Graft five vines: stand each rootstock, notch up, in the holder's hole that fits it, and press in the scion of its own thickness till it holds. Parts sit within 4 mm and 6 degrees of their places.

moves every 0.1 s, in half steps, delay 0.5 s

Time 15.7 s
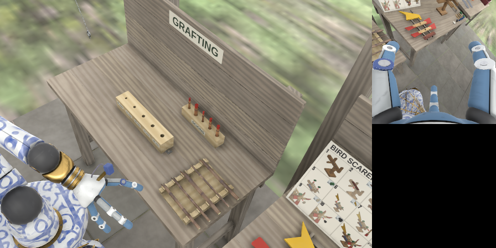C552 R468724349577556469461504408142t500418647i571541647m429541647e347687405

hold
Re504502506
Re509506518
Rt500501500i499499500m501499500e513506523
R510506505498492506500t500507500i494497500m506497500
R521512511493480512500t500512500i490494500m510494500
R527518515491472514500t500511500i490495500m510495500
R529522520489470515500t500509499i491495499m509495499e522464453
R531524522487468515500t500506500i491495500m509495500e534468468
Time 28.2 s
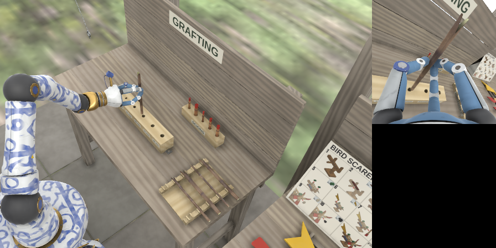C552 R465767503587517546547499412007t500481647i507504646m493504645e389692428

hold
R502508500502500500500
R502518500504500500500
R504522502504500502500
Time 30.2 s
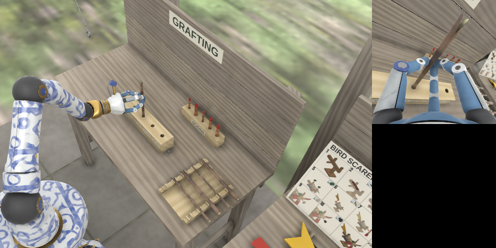C552 R466780503587516547547503412007t500481647i507504646m493504646e390701434

hold
hold
R500500498
hold
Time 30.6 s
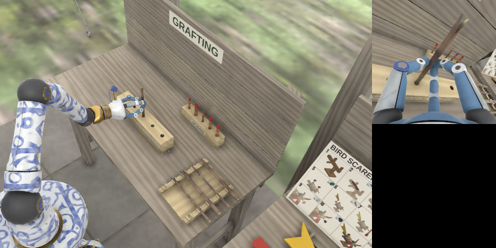C552 R466787503587516547547503412007t500481647i507504646m493504646e391707438

Rt500508496i498495498m502495498
Rt500503499i499498499m501498499
Rt500499500i501500500m499500500
Rt500499500i501501500m499501500
Rt500498500i502501500m498501500
Rt500498500i502501500m497501500
Rt500495499i507504500m492504500
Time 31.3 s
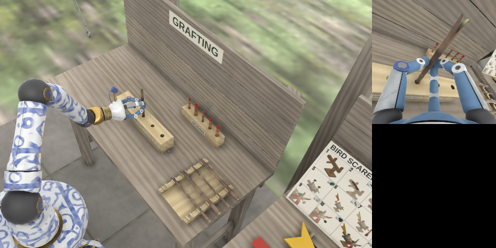C552 R466788503587516547547503412007t500481647i507504646m493504646e391708438

Rt500493499i512507500m488507500
Rt500496500m489506501
Rt500499500i508504501
R496498498t500503500
R484498491
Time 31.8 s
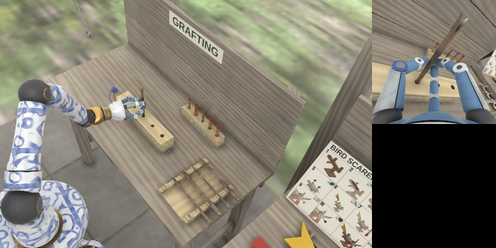C552 R466788503587516547547503412013t500477647i509505646m491505646e391708438

R471498480t500503500
R472498460494496500500e479478487
R485500445486490499500
R503504444478486501500
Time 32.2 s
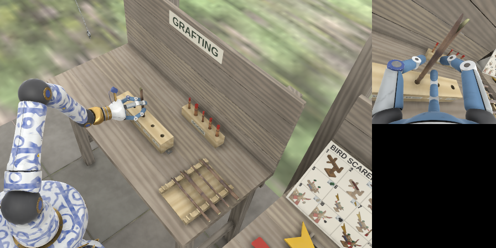C552 R466788503587516547547503412033t500473647i520512646m480511646e391708438

R517506449472482503500
R524506455470480502500
R526506457468480502500
R526506459468480502500
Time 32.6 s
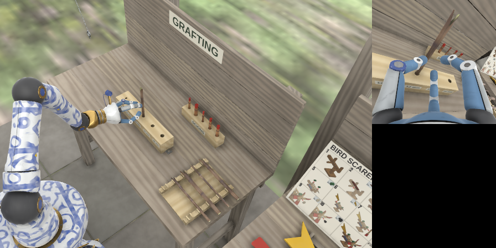C552 R460788497586518549549499413032t500476647i521512647m479512647e388705437

R528506459470478502500
R528506459470478504500
R528506459470480504500
R526506461468480502500
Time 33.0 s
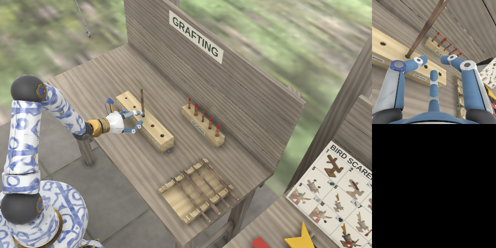C552 R464790486578530555561482423032t500476647i521512647m479512647e391697431

R528504461468478502500
R528504461470478502500
R528506461470480502500
R526506463470480502500
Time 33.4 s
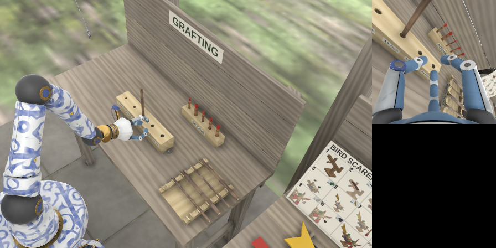C552 R470791477568545558573467440032t500476647i521512647m479512647e399690425

R526506463470478504500
R526506461470478504500
R528506461470478502500
R526506463470478502500
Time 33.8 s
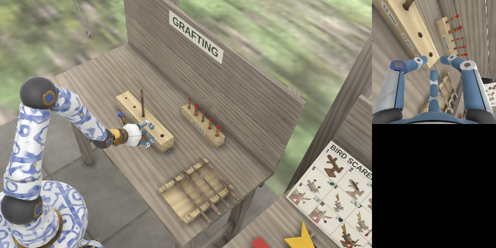C552 R476793468558559556581456462032t500476647i521512647m479512647e406684417

R526506463468478502500
R526508463468480502500
R526508463470480502500
R528506463470478502500
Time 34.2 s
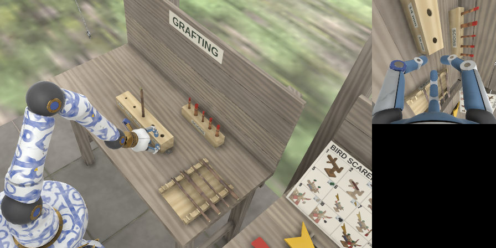C552 R481795460548573549586451487032t500476647i521512647m479512647e413681409

R528504465470478502500
R528504465472478503500
R526506463472478503500
R526508461470480502500
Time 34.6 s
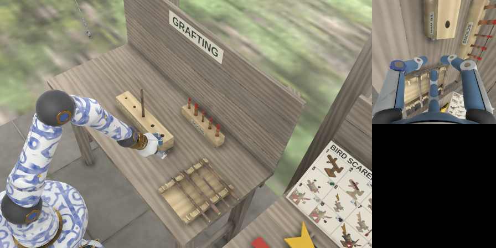C552 R487797451540584537587452513032t500476647i521512647m479512647e422679400

R528508461470480502500e533520482
R535510452476484503500e531520480
R541512440482488501500e525516477
R545516434490492499500e524514471
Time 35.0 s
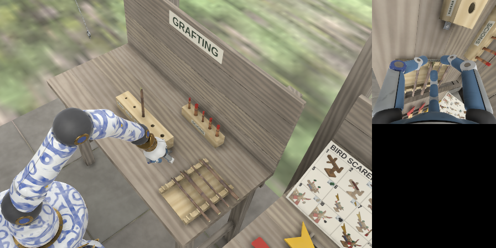C552 R493798442534591523583459538032t500476647i521512647m479512647e436681387

R547518434e524514465
R543522442
R534526454
R525528473
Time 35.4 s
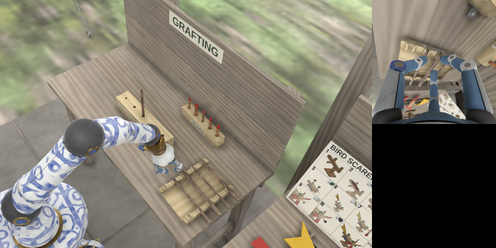C552 R500801431530595508577471556032t500476647i521512647m479512647e443685381

R517526489
R508516498
R502506502
hold
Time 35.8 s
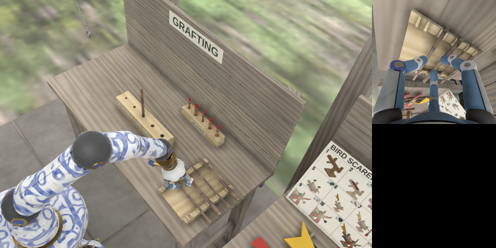C552 R510805417530595506576473559032t500476647i521512647m479512647e449689374

hold
hold
hold
hold
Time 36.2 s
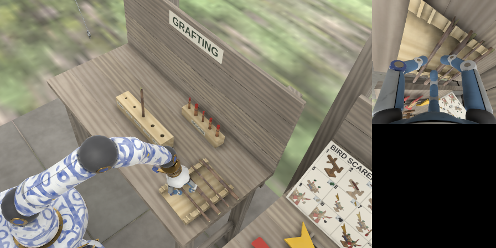C552 R513810415530595506576472559032t500476647i521512647m479512647e452692374

R502512498
R504526498
R508530500500502498500
R508528502
R506520500
R504516500
hold
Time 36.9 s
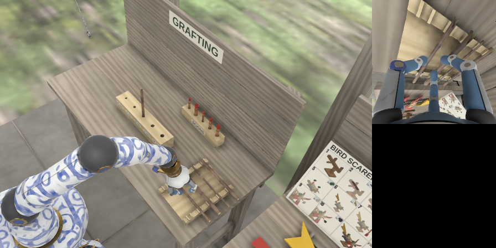C552 R513811415530595506576472559032t500476647i521512647m479512647e453693374

hold
hold
Rt500505500i495498500m504498500
hold
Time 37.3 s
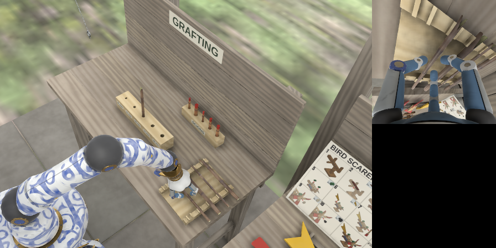C552 R515817415531595505576472558032t500476647i521512647m479512647e455697377

Rt500505500i495497500m504498500
Rt500505500i495497500m504497500
Rt500505500i495497500m504498500
R500500500t500505500i495497500m504497500
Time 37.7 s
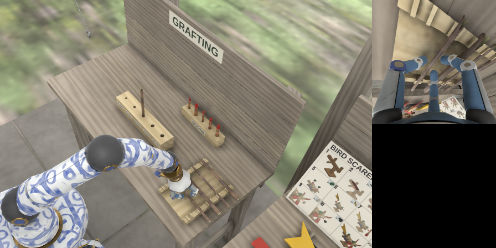C552 R515818415531595506576472558032t500476647i521512647m479512647e455697378

Rt500501500i495497500m505498500
Ri499499500m505497500
Rt500503499i497498498m502499499
Rt500508497i494495496m504497497
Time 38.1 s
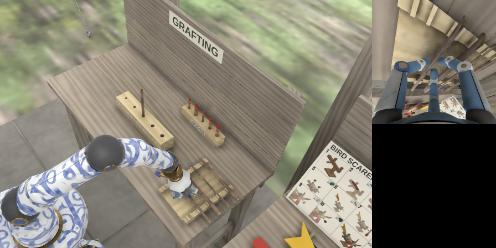C552 R515818415531595505576472558019t500483647i515509647m484509647e455697378

Rt500510496i492494495m505496496
Rm505495496
R500496500i495494497
R500488500i497494497m502495498
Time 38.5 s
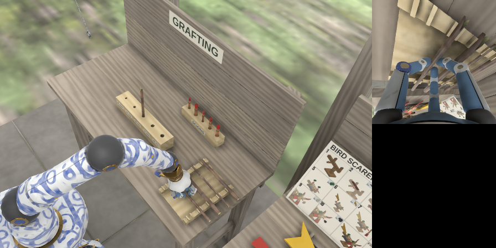C552 R515818415531595506576472558013t500484647i512507648m489507647e455697378

R500476500i498493498m501496499
R500466500
R500472500
R500486500
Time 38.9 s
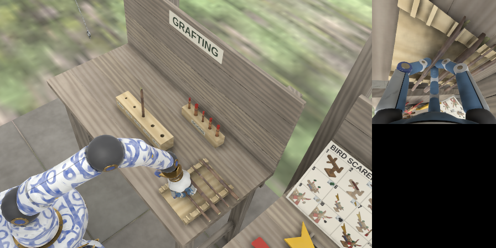C552 R515818415531595505576472558008t500485647i507507645m492506645e455697378

Ri499493498m499496500
hold
hold
R496476506
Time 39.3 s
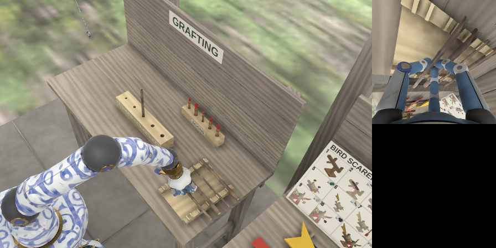C552 R515813415531595505576471558007t500485647i507506645m492506644e454695376

R489454515
R474448537e476474499
R461454556
R455462562
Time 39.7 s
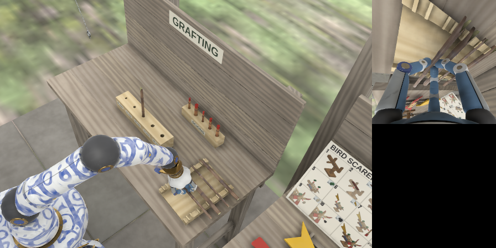C552 R515812415531595506576472558007t500485647i508506646m491506645e453694375

R455470562502500500500
R459476556514504503500
R463478548526510503500t500510495i499493498m499496499
R466478544532512504500
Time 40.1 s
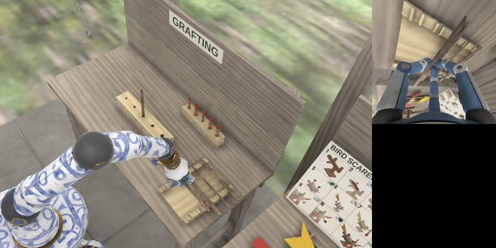C552 R511803421531595506576471558007t500485647i508506646m491505645e449690375

R466480544534512506500
R466480544536512506500
R466480544534514504500
R466480546534516504500
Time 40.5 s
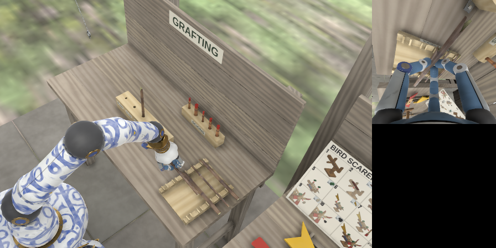C552 R502796434531594512578468554007t500485647i508506646m491505645e444685380

R464482546534516504500
R466480544532516504500
R464480546532516504500
R463482548532518504500
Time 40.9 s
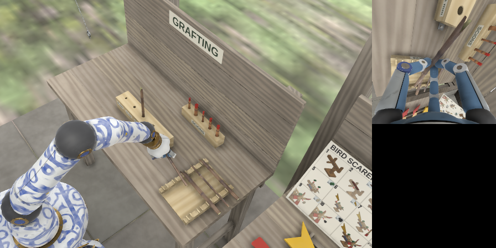C552 R494791445530590533583459537007t500485647i508506646m491505645e439681377

R463482548532518504500
R463480548530520504500
R464480546530520504500
R461480548530520502500
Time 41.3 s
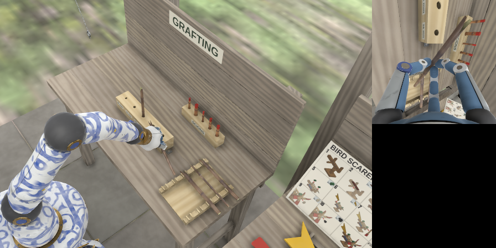C552 R486787456533580550588454515007t500485647i508506646m491505645e433678380

R463480548528522501500
R461480550528522501500
R461480550528524501500
R461480550528524503500
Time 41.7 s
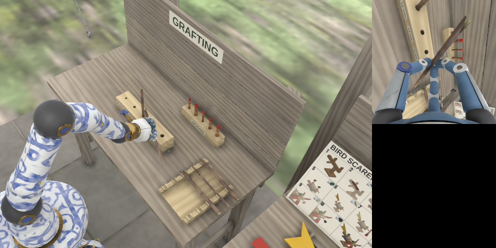C552 R478782468539567563589456490007t500485647i508506646m491505645e425675388

R461480552528524503500e470512542
R461478554526526501500
R459478556526526499500
R459478554526526501500
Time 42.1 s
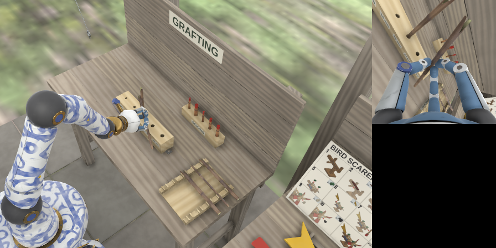C552 R470777479550553569587463466007t500485647i508506646m491505645e419676396

R461478554524528501500
R463480552524528501500
R467484550522528501500
R473486553522530501500
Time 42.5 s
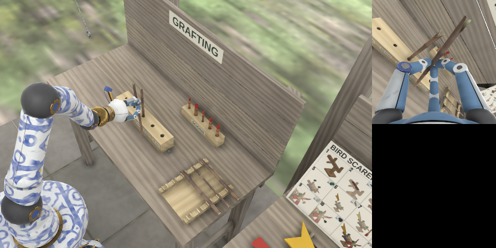C552 R461772491562540568579474444007t500485647i508506646m491505645e412678405

R479492553522528499500
R495504550518524499500
R510514547512518501500
R518516535508510500500
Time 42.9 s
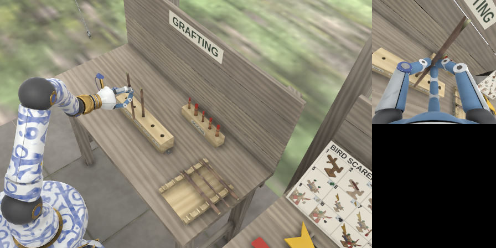C552 R453767503575529560565488425007t500485647i508506646m491505645e406683415

R519514519
R514508509
hold
hold
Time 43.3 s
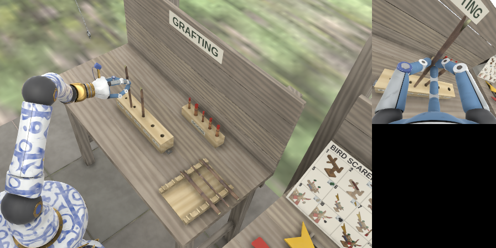C552 R451767514585522547548500412007t500485647i508506646m491505645e402693427

hold
R500500500
hold
hold
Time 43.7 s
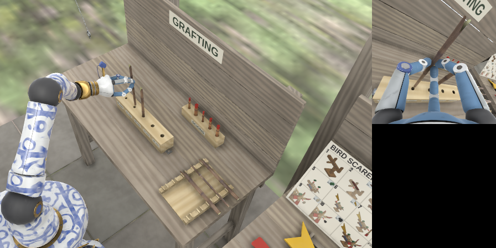C552 R454769518587521545546502411007t500485647i508506646m491505645e403699432

hold
R500506498500500504500
R500514496502500506500
R500514496502500504500
R498512498
R500514500
R500518500
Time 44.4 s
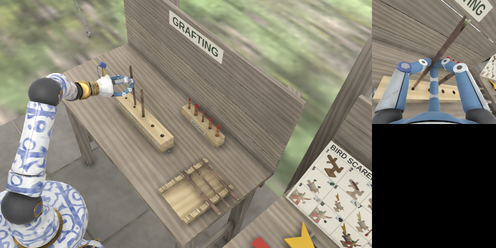C552 R454770518587521545546502411007t500485647i508506646m491505645e403699432

R500526500
R500534500
R500538500
R500540500
